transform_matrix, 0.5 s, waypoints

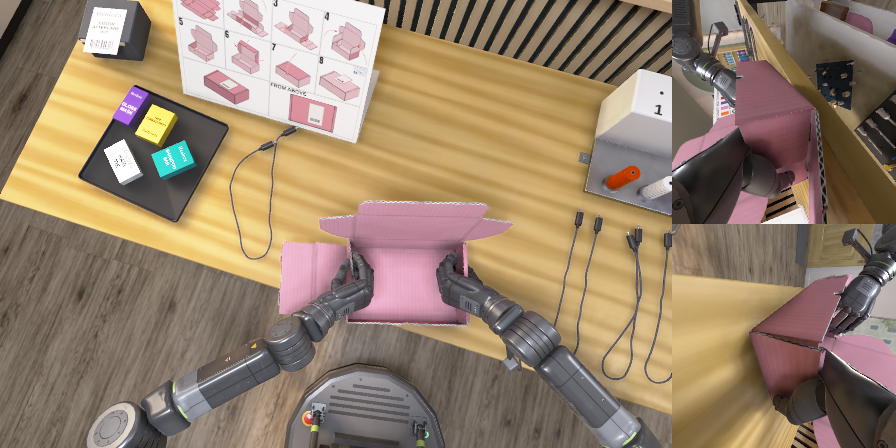R 521 -104 885, 76 -5 -64, -10 98 -20, 7, tips 15 35 124, 21 58 125, 4 55 125, -13 54 121, -27 56 109. L 498 113 897, 86 7 -51, -6 100 3, 0, tips 14 -36 125, 21 -50 126, 4 -50 124, -13 -48 122, -28 -49 109. Base. Camera 365 120 1823, 23 4 -97, 13 -99 -1
right matrix: -0.638 -0.102 0.763 0.521 -0.216 0.975 -0.050 -0.104 -0.739 -0.197 -0.645 0.885; gripper: 0.007; thumb: 0.015 0.035 0.124; index: 0.021 0.058 0.125; middle: 0.004 0.055 0.125; ring: -0.013 0.054 0.121; little: -0.027 0.056 0.109
left matrix: -0.509 -0.060 0.858 0.498 -0.004 0.998 0.067 0.113 -0.860 0.031 -0.509 0.897; gripper: 0.000; thumb: 0.014 -0.036 0.125; index: 0.021 -0.050 0.126; middle: 0.004 -0.050 0.124; ring: -0.013 -0.048 0.122; little: -0.028 -0.049 0.109
base: 0.000 0.000 0.000

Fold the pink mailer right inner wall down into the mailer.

right matrix: -0.623 -0.101 0.776 0.521 -0.217 0.975 -0.048 -0.105 -0.751 -0.199 -0.629 0.877; gripper: 0.000; thumb: 0.015 0.041 0.122; index: 0.021 0.056 0.124; middle: 0.004 0.053 0.123
left matrix: -0.512 -0.062 0.857 0.498 -0.003 0.998 0.070 0.116 -0.859 0.033 -0.511 0.939; gripper: 0.008; thumb: 0.014 -0.031 0.124; index: 0.020 -0.055 0.126; middle: 0.004 -0.056 0.124; ring: -0.013 -0.053 0.122; little: -0.028 -0.055 0.109
